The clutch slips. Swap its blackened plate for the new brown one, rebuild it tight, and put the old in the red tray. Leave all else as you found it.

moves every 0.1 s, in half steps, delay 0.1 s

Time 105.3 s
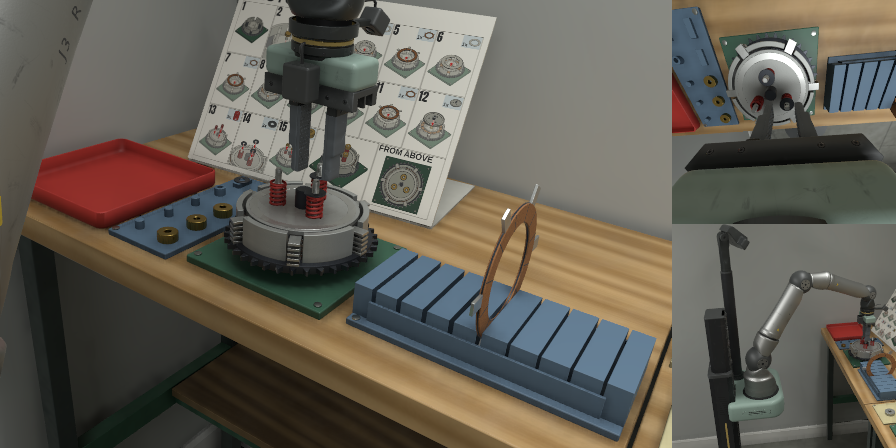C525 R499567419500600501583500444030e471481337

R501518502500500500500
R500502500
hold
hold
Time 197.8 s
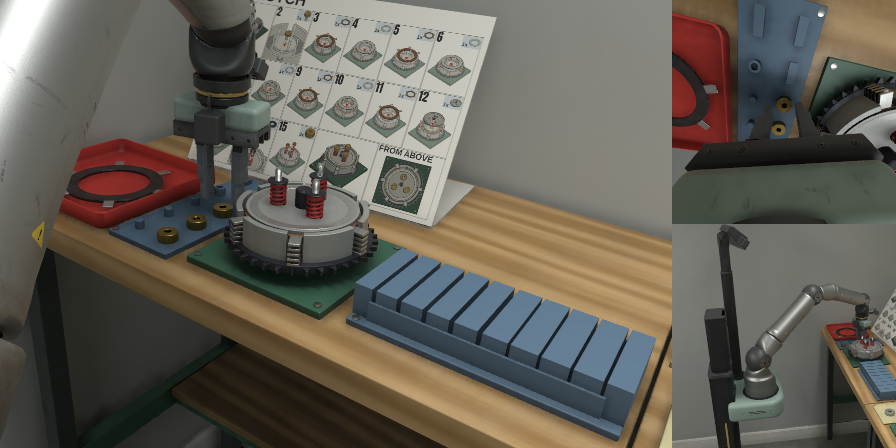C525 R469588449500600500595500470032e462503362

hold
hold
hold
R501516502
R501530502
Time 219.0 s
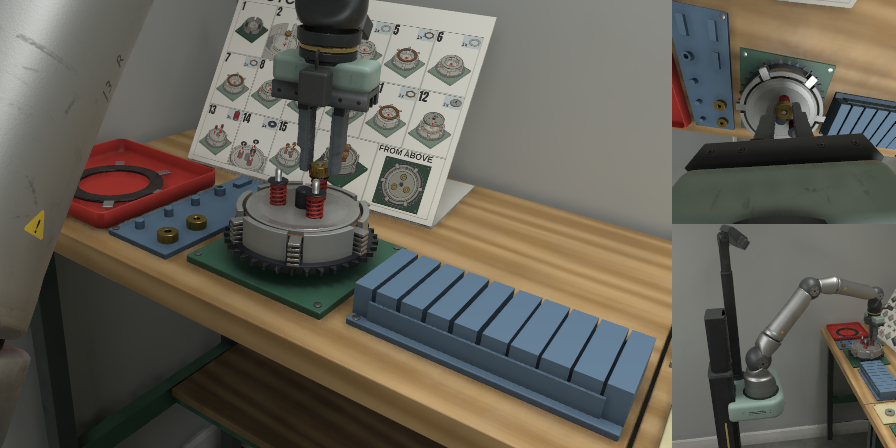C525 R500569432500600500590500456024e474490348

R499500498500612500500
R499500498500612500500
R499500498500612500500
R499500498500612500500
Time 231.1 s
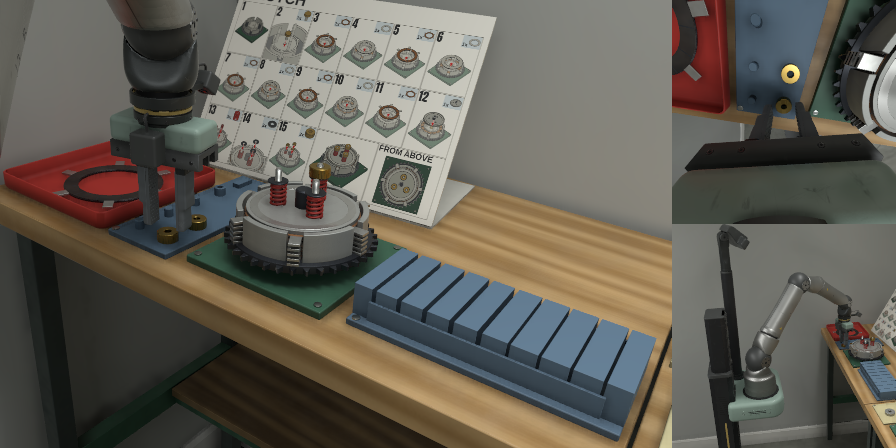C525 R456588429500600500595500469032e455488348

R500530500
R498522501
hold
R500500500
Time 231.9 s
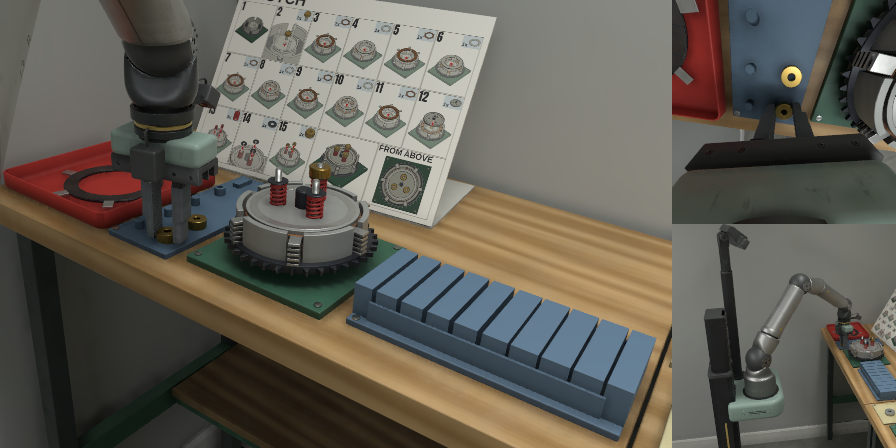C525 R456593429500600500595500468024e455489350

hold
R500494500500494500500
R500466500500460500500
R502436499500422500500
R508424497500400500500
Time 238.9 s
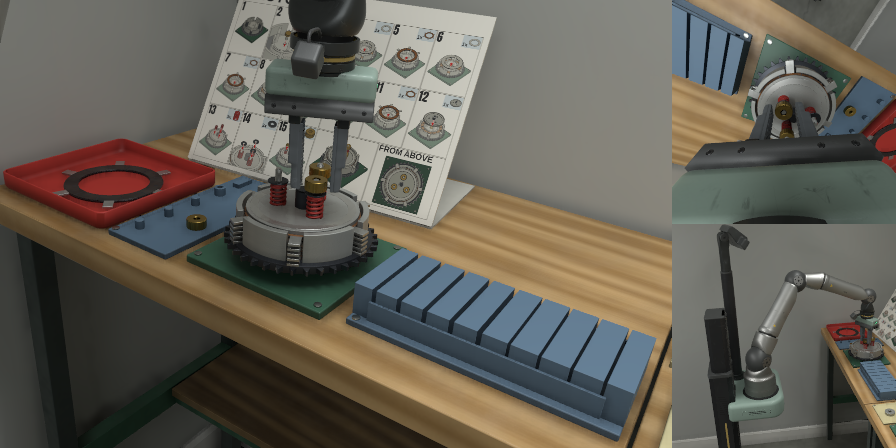C525 R499569419500600500400500498032e455485344

R501500502500388500500
R500500500500388500500
R500500500500388500500
R500500500500388500500
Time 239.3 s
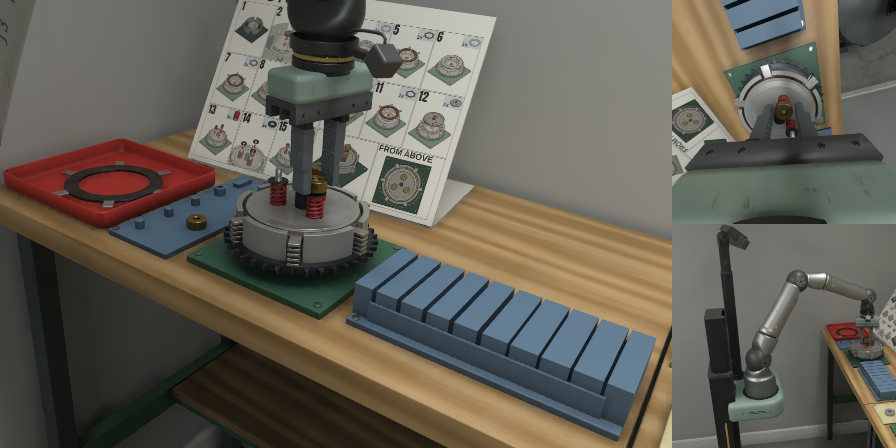C525 R499569419500600500437500422032e460483342

R500500500500386500500
R500500500500386500500
R500500500498388501500
R500500500498388501500
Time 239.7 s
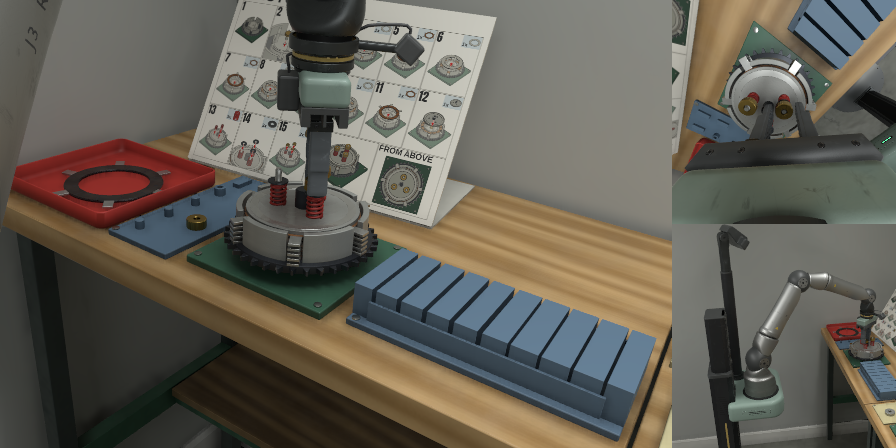C525 R499569419500600500520500402032e465482340

R500500500500388500500
R502500499500388500500
R500500500500388500500
R500500500500388500500
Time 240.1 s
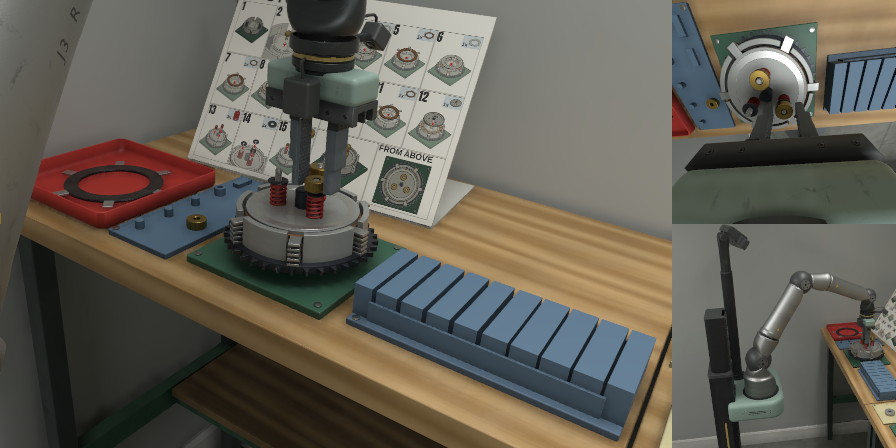C525 R499569419500600500588500452032e470482338

R500498500500386500500
R500500500500388500500e515500497
R500500500500388500500
R500500500500388500500
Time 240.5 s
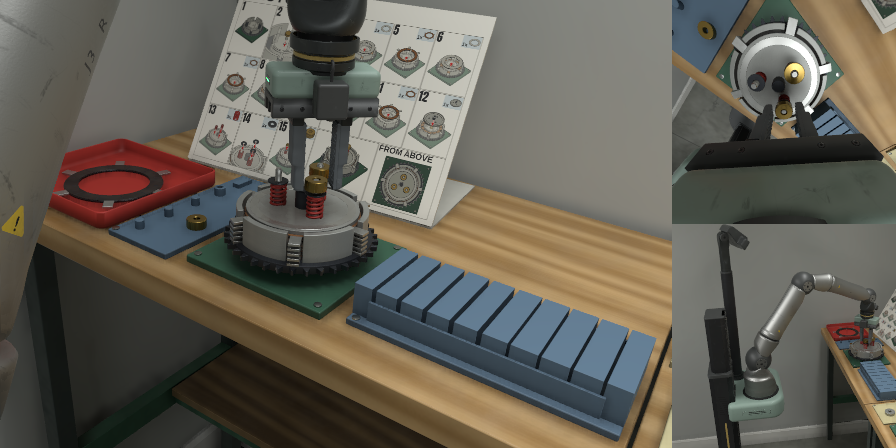C525 R499569419500600500593500536032e475482336

R502500499500388500500
R500500500500386500500
R498500501500386500500
R500500500500388500500
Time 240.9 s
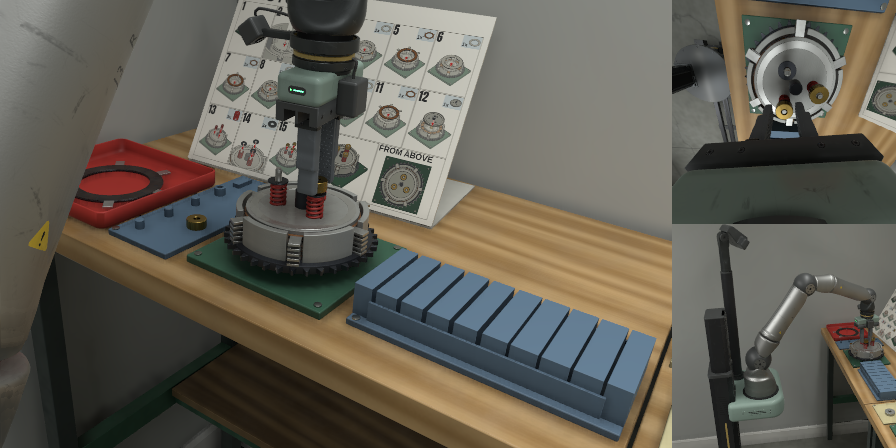C525 R499569419500600500532500595032e480482335

R500500500500388500500
R500500500500388500500
R500500500500388500500
R500500500500388500500
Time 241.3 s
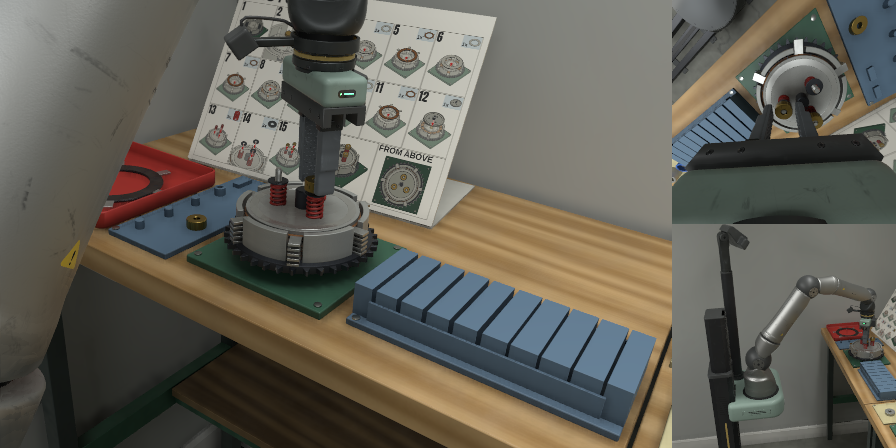C525 R499569419500600500448500586032e485483333

R500500500500388500500
R500500500500396500500
R500500500500436500500
R500500500500478500500
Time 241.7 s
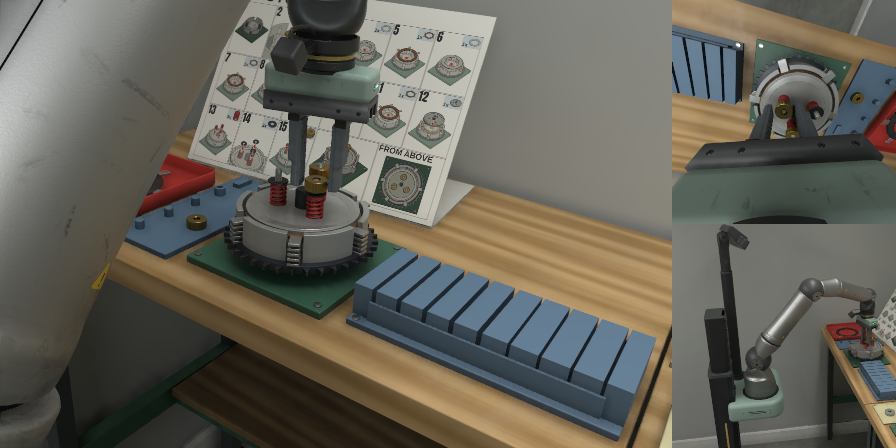C525 R499569419500600500403500523032e491485332

hold
hold
R500500500500502500468
hold
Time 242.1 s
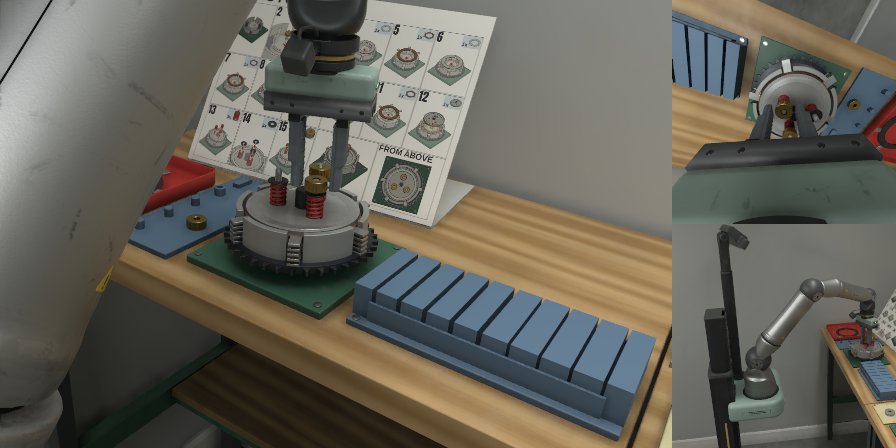C525 R499569419500600500402500519032e492485332

hold
hold
R500500500500508500500
R500500500500548500500
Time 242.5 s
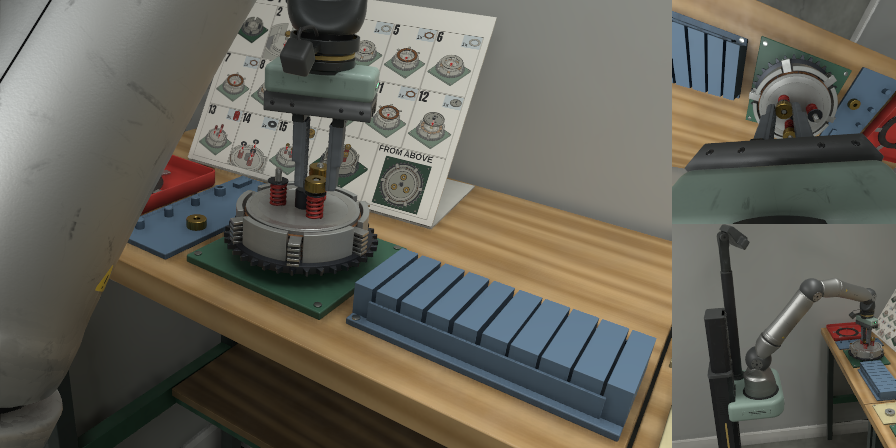C525 R499569419500600500402500520023e492485332

R500500500500590500500
R500500500500610500500
R500500500500614500500
R500500500500612500500
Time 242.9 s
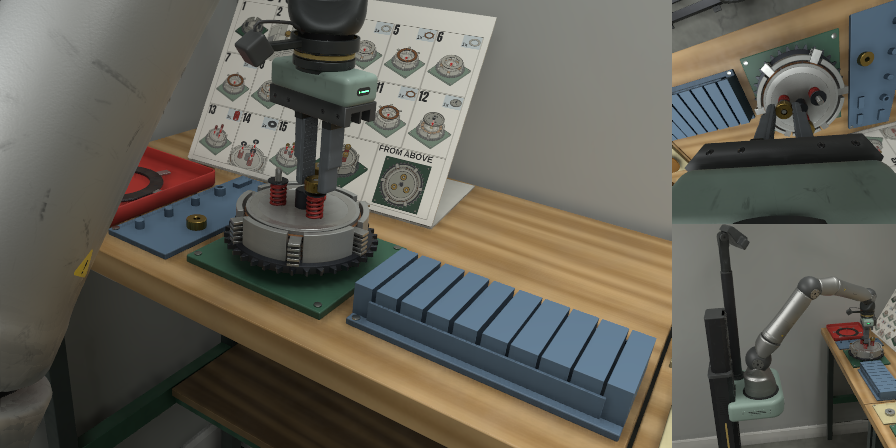C525 R499569419500600500437500578023e488484333

R500500500500612500500
R500500500500614500500
R500500500500614500500
R500500500500612500500
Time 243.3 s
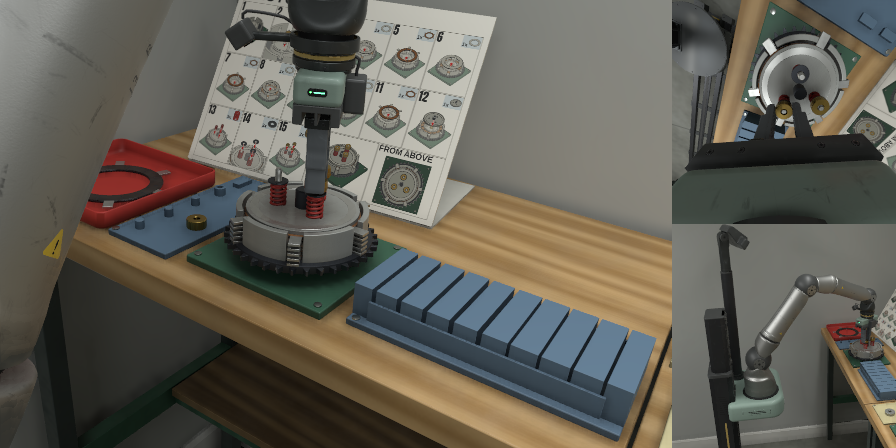C525 R499569419500600500519500598023e482483334

R500500500500612500500
R500500500500612500500
R500500500500614500500
R500500500500612500500
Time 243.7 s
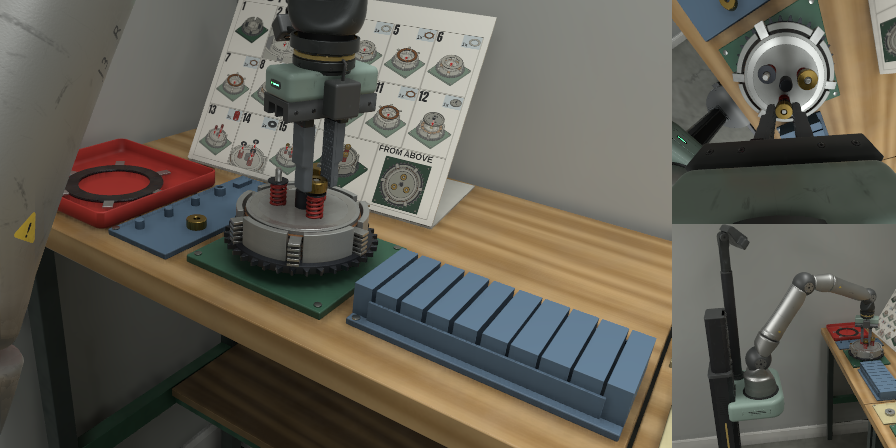C525 R499569419500600500587500549023e477482336

R500500500500612500500
R500500500500612500500
R500500500500612500500
R500500500500614500500
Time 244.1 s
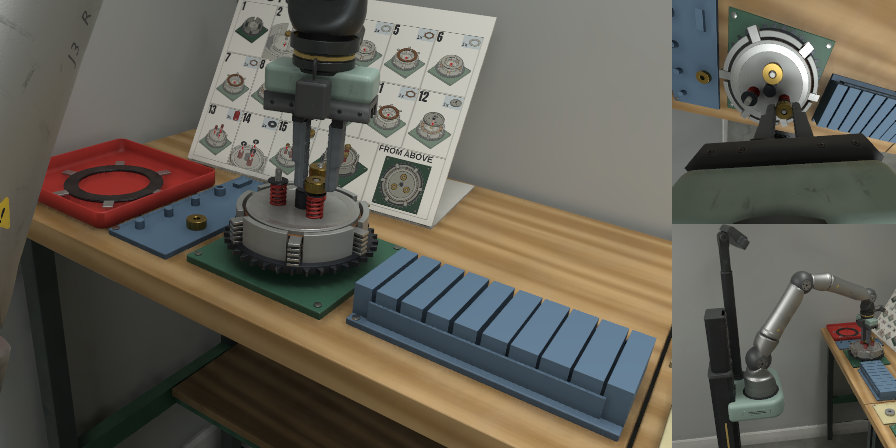C525 R499569419500600500594500465023e472482337

R500500500500614500500
R500500500500612500500
R500500500500612500500
R500500500500612500500
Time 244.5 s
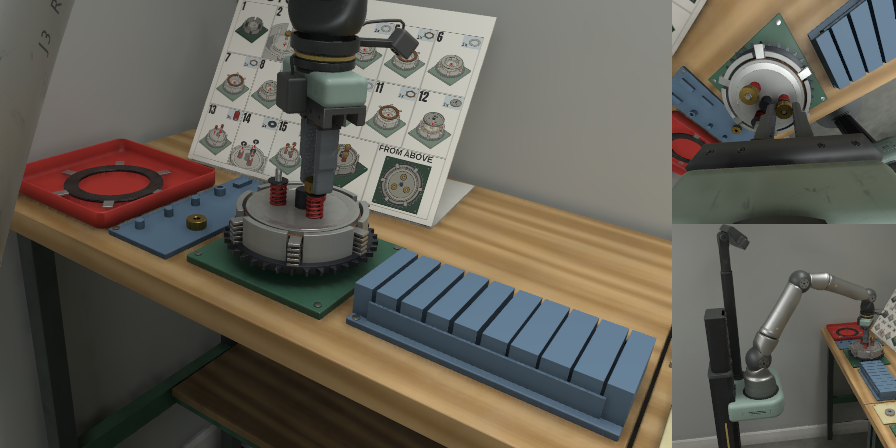C525 R499569419500600500533500406023e467482339

R500500500500612500500
R500500500500614500500e469506512
R500500500500614500500
R500500500500612500500
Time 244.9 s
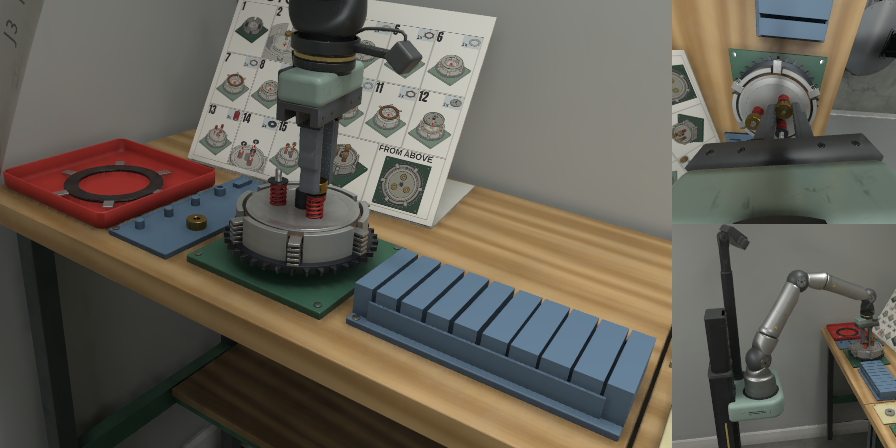C525 R499569419500600500448500414023e462483341

R500500500500612500500
R500500500500612500500
R500500500500612500500
R500500500500614500500
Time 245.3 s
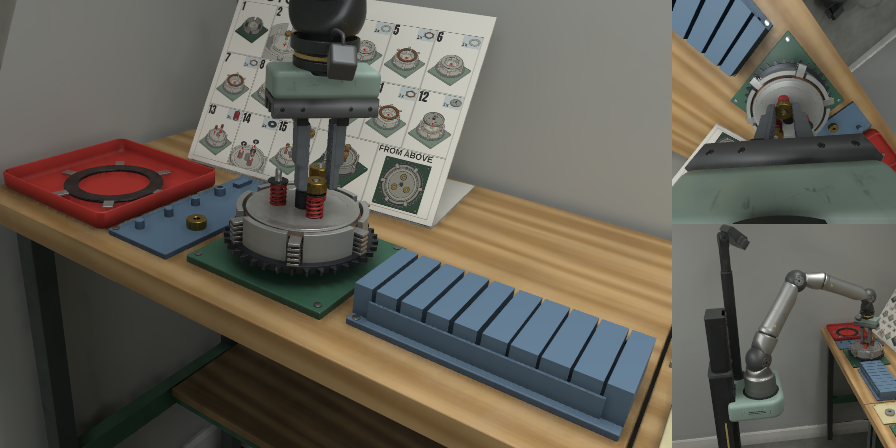C525 R499569419500600500401500484023e456484343

R500500500500606500500
R500500500500564500500
R500500500500520500500
hold
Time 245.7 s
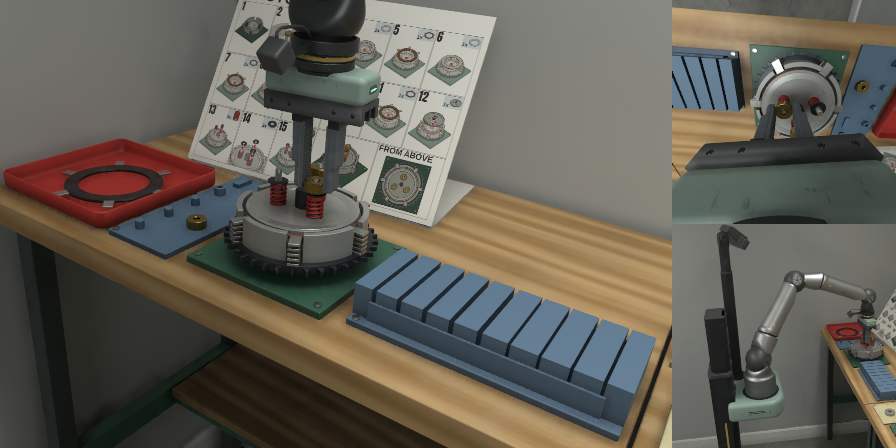C525 R499569419500600500410500544023e452486346

hold
R500500500500500500510
R500500500500500500509
hold
hold
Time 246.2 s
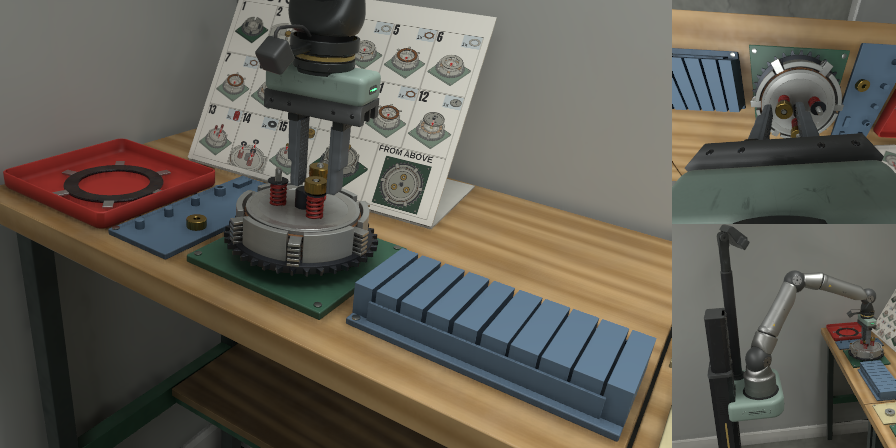C525 R499569419500600500410500544032e452486346

R500500500500474500500
R500500500500428500500
R500500500500398500500
R500500500500388500500
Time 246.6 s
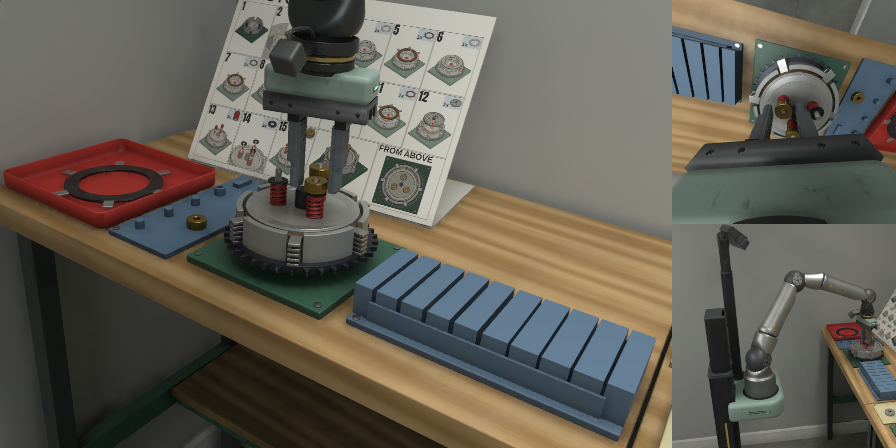C525 R499569419500600500402500520032e453485345

R500500500500386500500
R500500500500388500500
R500500500500388500500
R500500500500388500500
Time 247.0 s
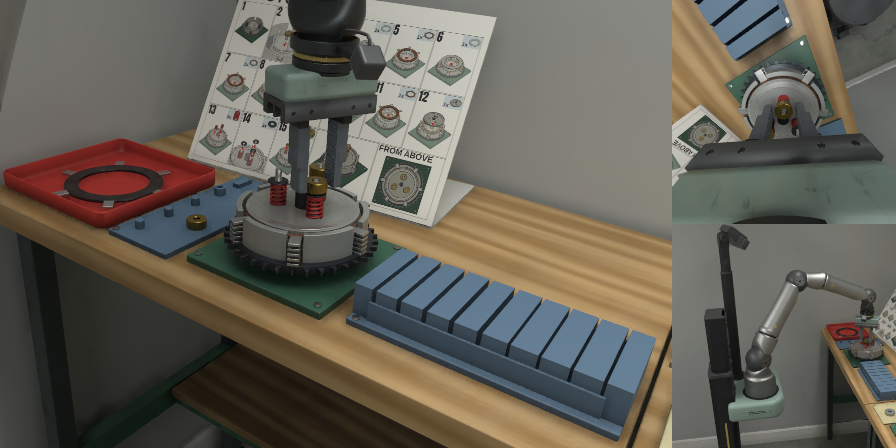C525 R499569419500600500422500438032e459483342

R500500500500388500500
R500500500500388500500
R500500500500386500500
R500500500500386500500
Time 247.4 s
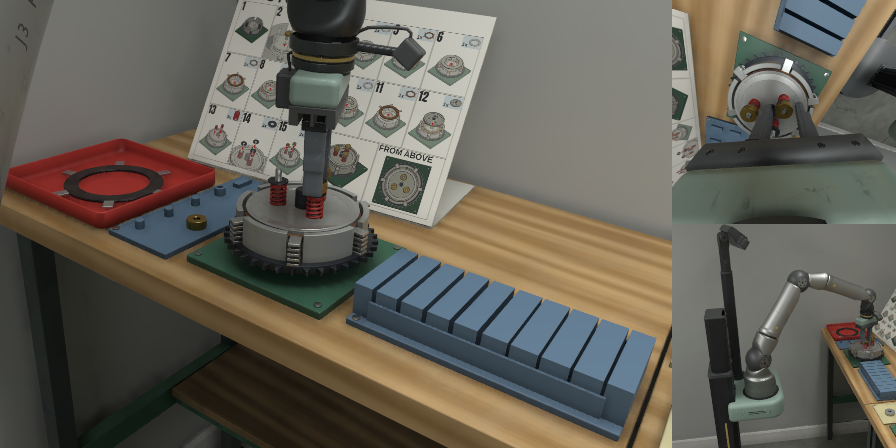C525 R499569419500600500497500400032e464482340

R500500500500388500500
R500500500500388500500
R500500500500388500500
R500500500500388500500
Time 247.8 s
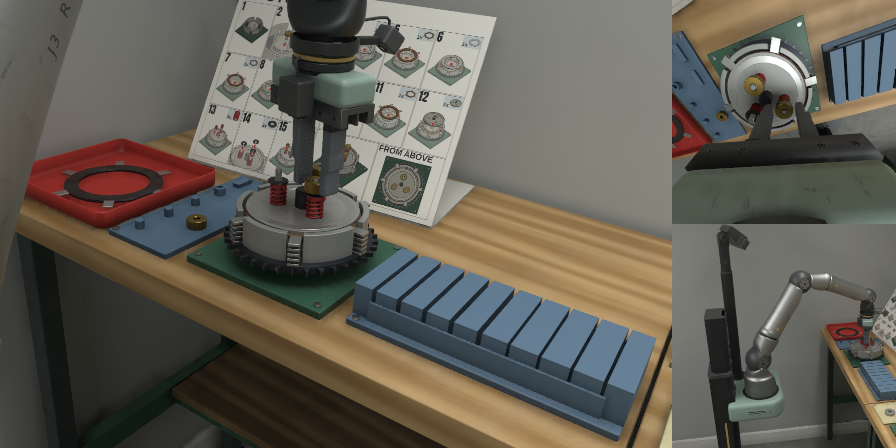C525 R499569419500600500575500434032e470482338

R500500500500388500500
R500500500500388500500
R500500500500386500500
R500500500500386500500
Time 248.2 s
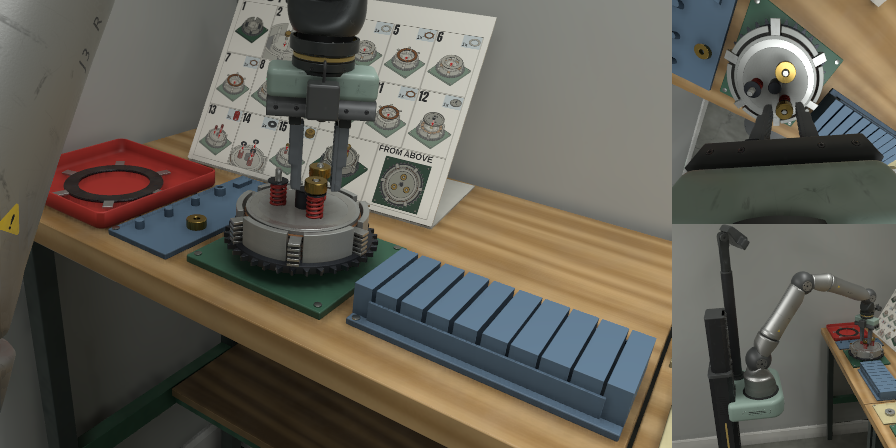C525 R499569419500600500599500515032e475482336

R500500500500388500500
R500500500500388500500
R500500500500388500500
R500500500500388500500
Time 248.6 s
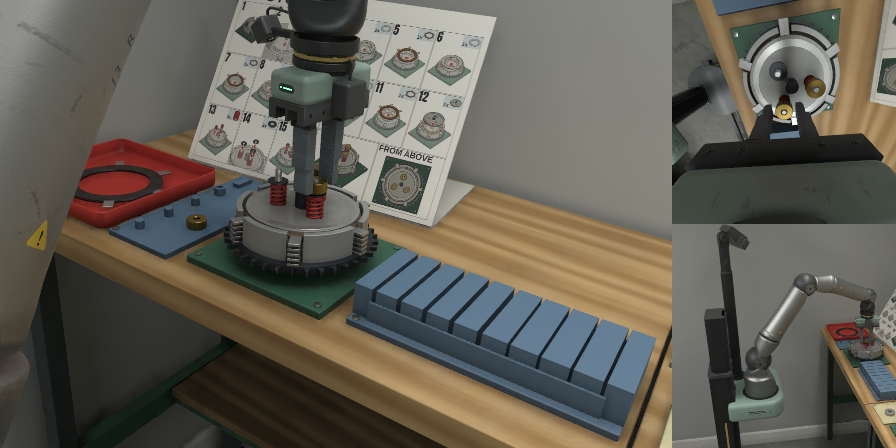C525 R499569419500600500552500586032e480482335

R500500500500388500500
R500500500500386500500
R500500500500386500500e518504494
R500502500500388500500
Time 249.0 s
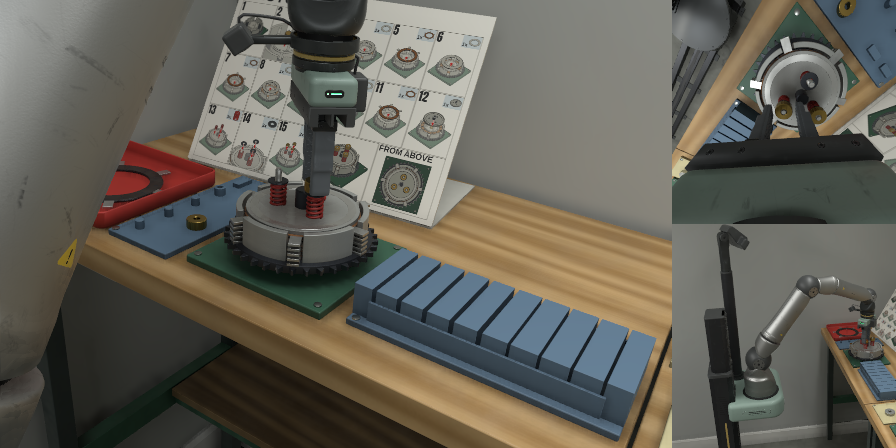C525 R499569419500600500468500595032e485483334

R500502500500388500500
R500500500501388502500
R500498500501414502500
R500500500500460500500
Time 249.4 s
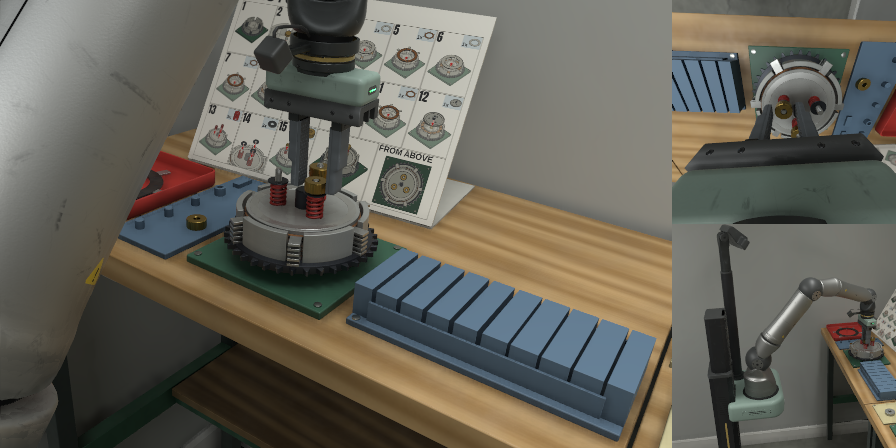C525 R499569419500600500407500536032e490485332

R500500500500490500500
hold
hold
R500500500500500500468
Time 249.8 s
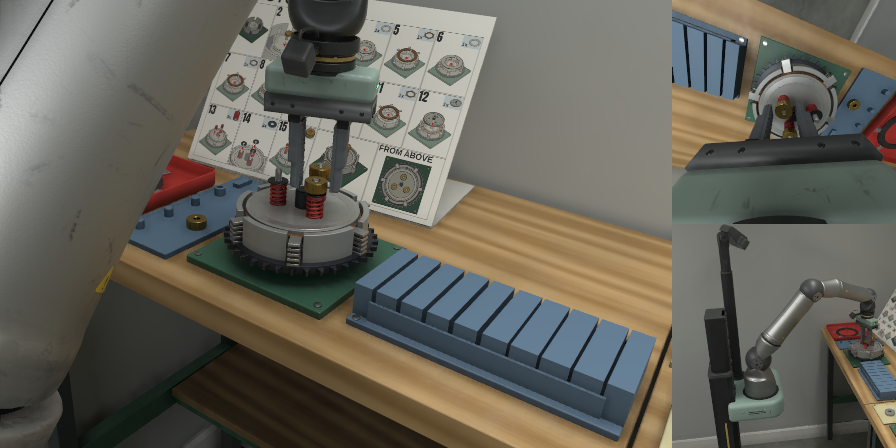C525 R499569419500600500402500519032e492485332

hold
hold
hold
R500500500500528500500
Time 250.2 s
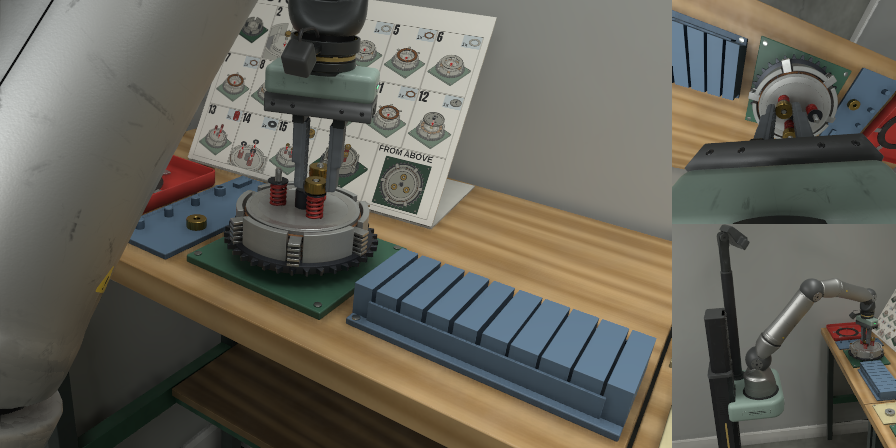C525 R499569419500600500402500519024e492485332

R500500500500574500500
R500500500500602500500
R500500500500610500500
R500500500500612500500
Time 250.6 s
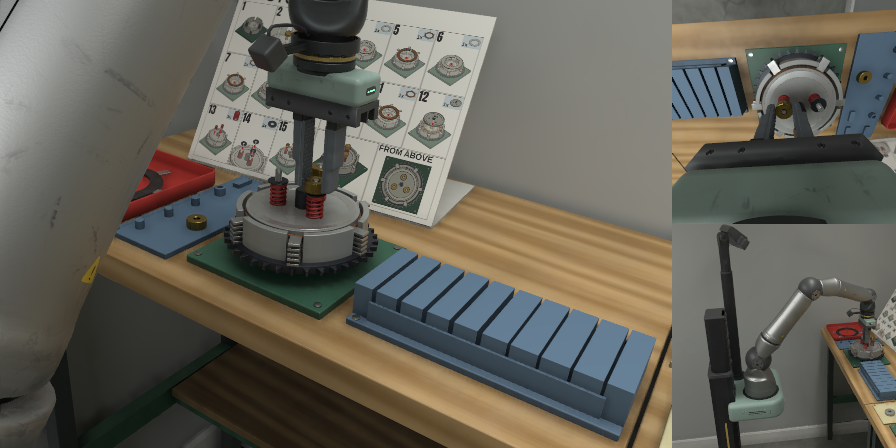C525 R499569419500600500421500562024e488484333

R500500500500614500500
R500500500500614500500
R500500500500612500500
R500500500500612500500
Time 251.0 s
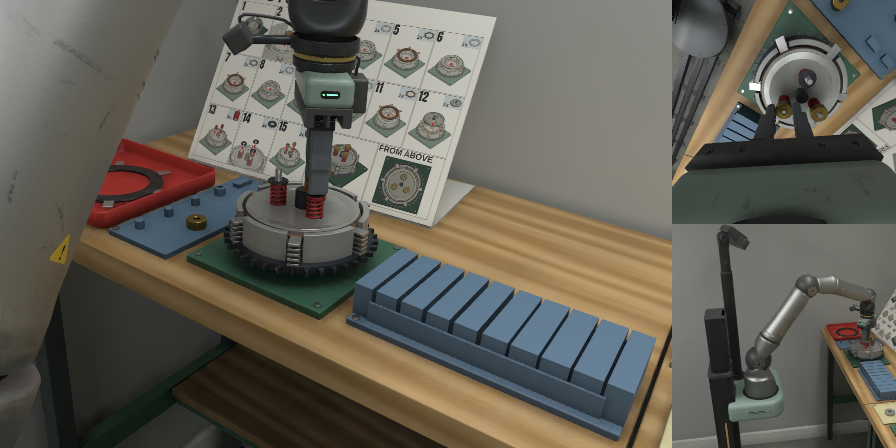C525 R499569419500600500497500600024e483483334

R500500500500612500500
R500500500500612500500
R500500500500612500500
R500500500500612500500
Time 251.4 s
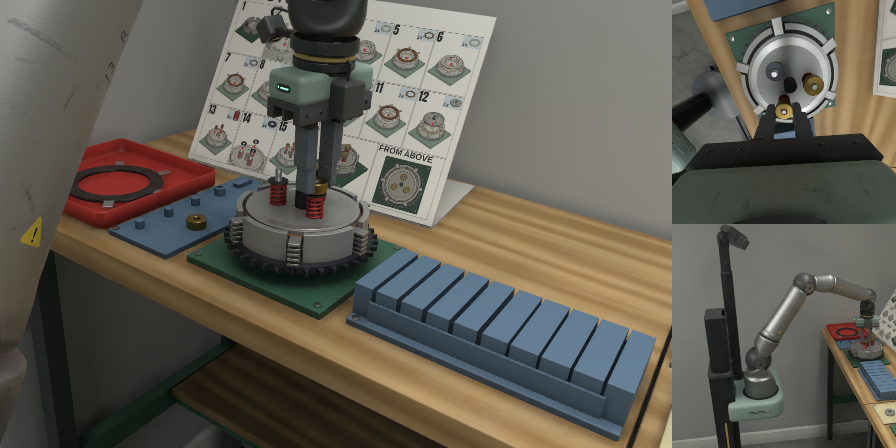C525 R499569419500600500575500567024e477482336

R500500500500614500500
R500500500500614500500
R500500500500612500500
R500500500500612500500
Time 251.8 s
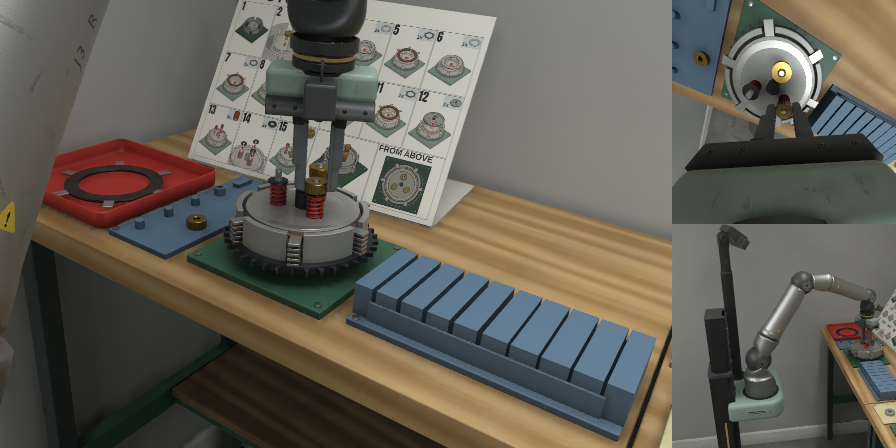C525 R499569419500600500599500485024e473482337

R500500500500612500500
R500500500500612500500
R500500500500614500500
R500500500500614500500
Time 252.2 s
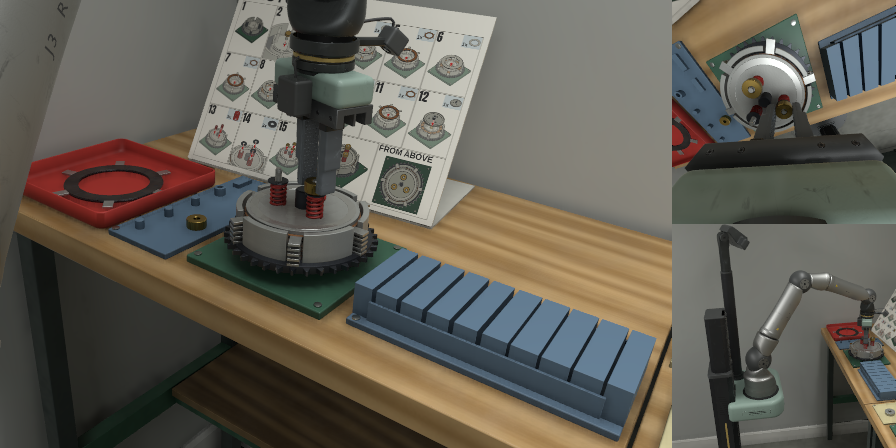C525 R499569419500600500553500415024e468482339

R500500500500612500500
R500500500500612500500
R500500500500612500500
R500500500500612500500e469506512
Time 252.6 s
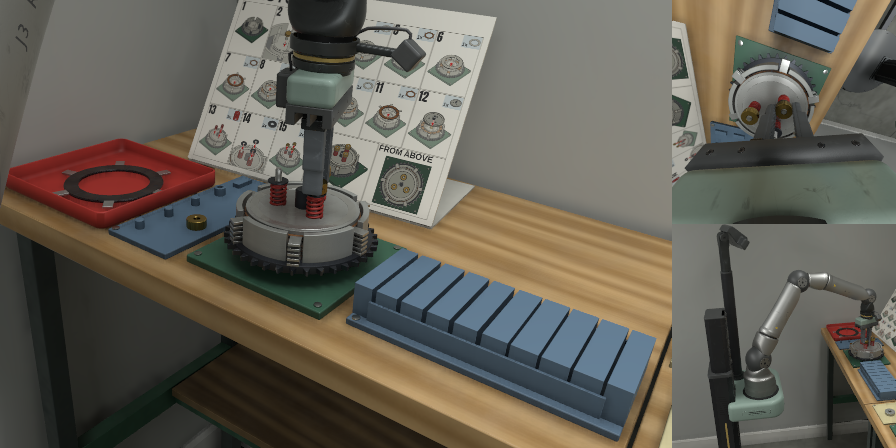C525 R499569419500600500468500405024e463483341

R500500500500614500500
R500500500500614500500
R500500500500612500500
R500500500500612500500
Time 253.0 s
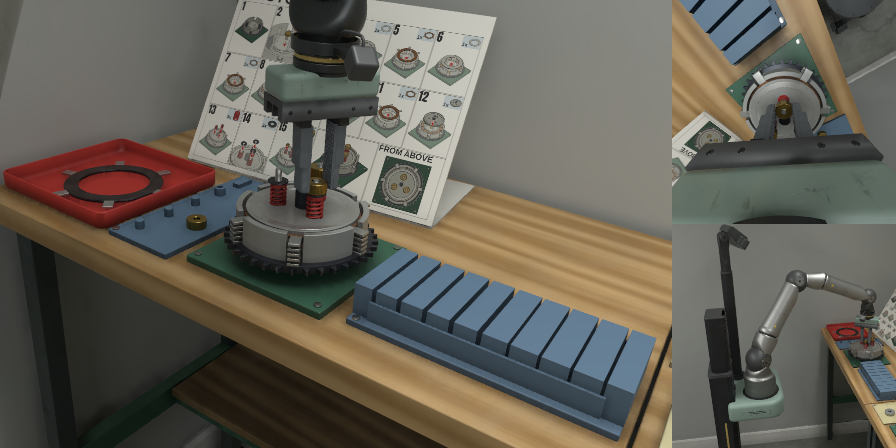C525 R499569419500600500407500463024e457484343

R500500500500612500500
R500500500500588500500
R500500500500540500500
hold
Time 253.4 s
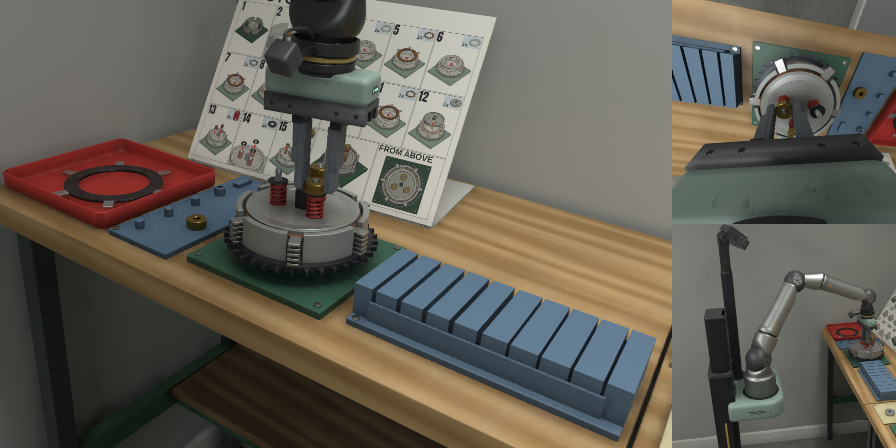C525 R499570419500600500409500541024e452486346

hold
R500500500500500500510
R500500500500500500508
R500500500500492500500
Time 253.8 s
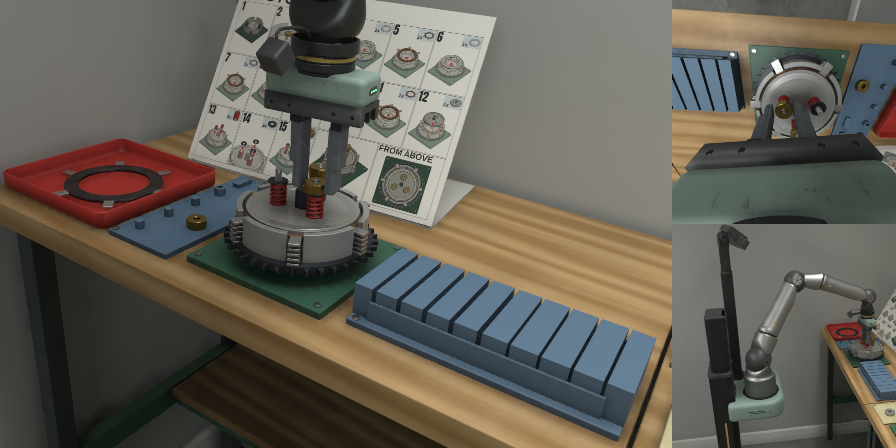C525 R499570419500600500410500544034e452486346

R500500500500452500500
R500500500500408500500
R500500500500390500500
R500500500500388500500
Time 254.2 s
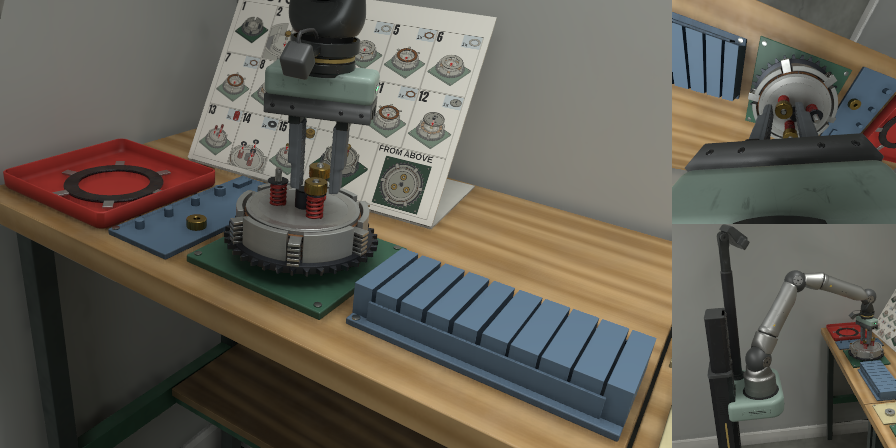C525 R499570419500600500400500509032e454485345

R500500500500388500500
R500500500500388500500
R500500500500386500500
R500500500500388500500
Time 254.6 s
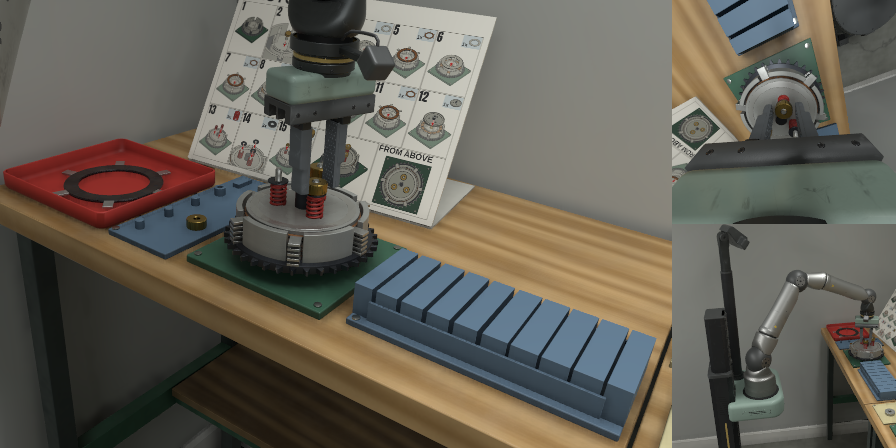C525 R499570419500600500429500430032e460483342

R500500500500388500500
R500500500500388500500
R500500500500388500500
R500500500500386500500
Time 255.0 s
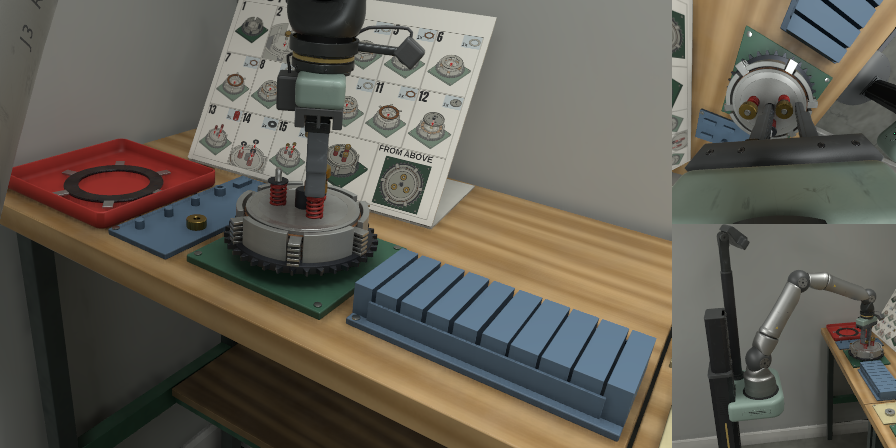C525 R499570419500600500508500400032e465482340

R500500500500388500500
R500500500500388500500
R500500500498386501500
R500500500498388501500
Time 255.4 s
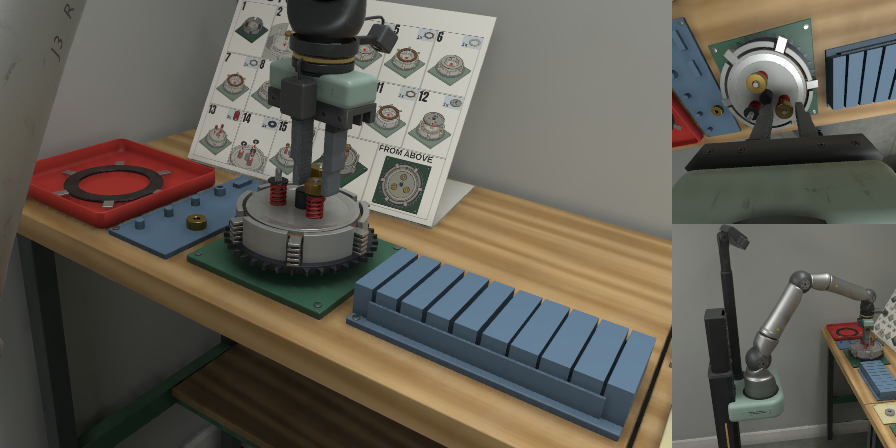C525 R499570419500600500582500443032e470482338

R500500500500388500500
R500500500500388500500
R500500500500388500500
R500502500500388500500
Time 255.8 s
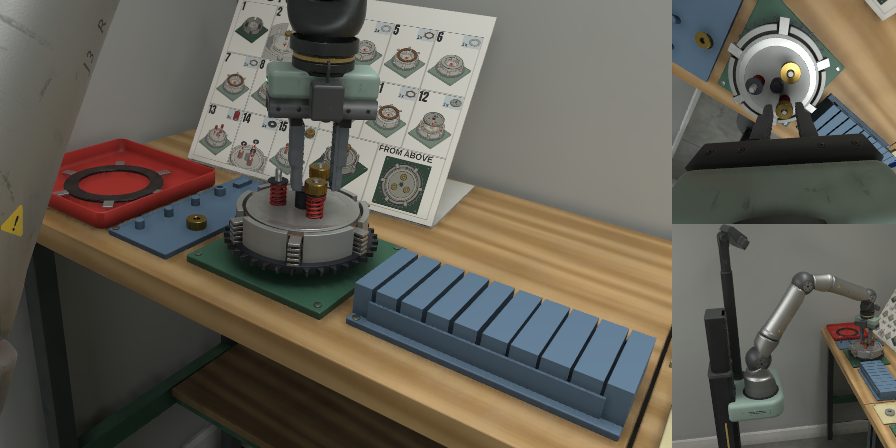C525 R499569419500600500597500526032e475482337

R500500500500388500500
R500500500500388500500
R500500500500386500500
R500500500500388500500
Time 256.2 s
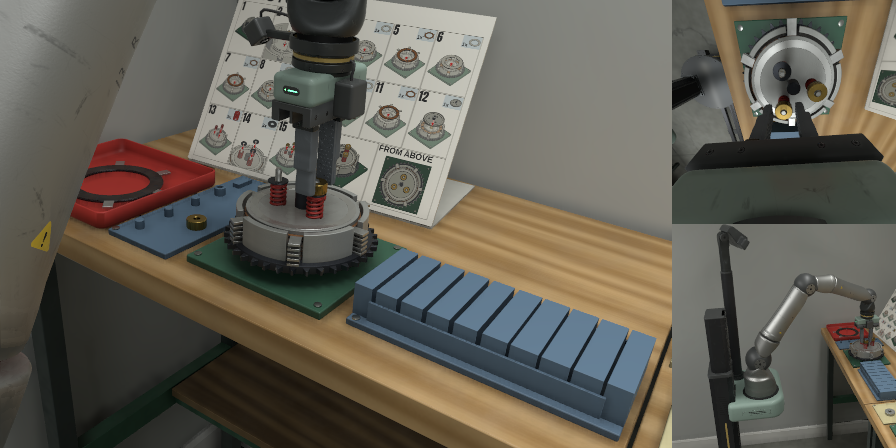C525 R499570419500600500542500591032e480482335

R500500500500388500500
R500500500500388500500
R500500500500388500500
R502500499500388500500e521506495
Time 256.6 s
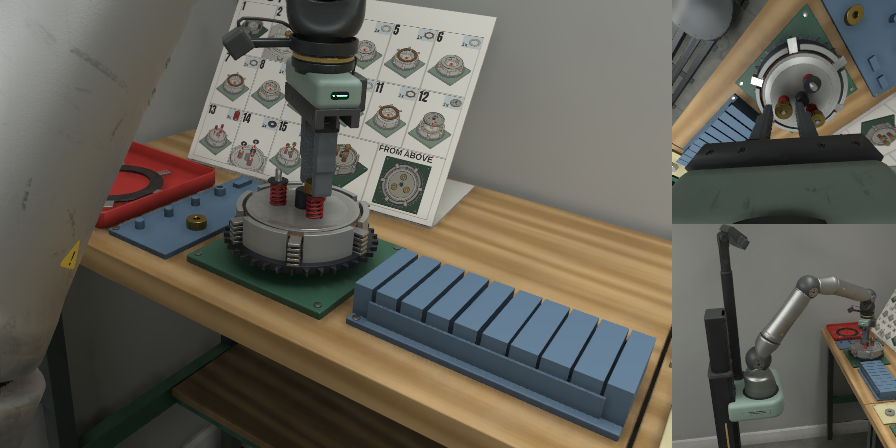C525 R499570419500600500458500591032e486484334

R502500499500386500500
R500500500500394500500
R500500500498436501500
hold
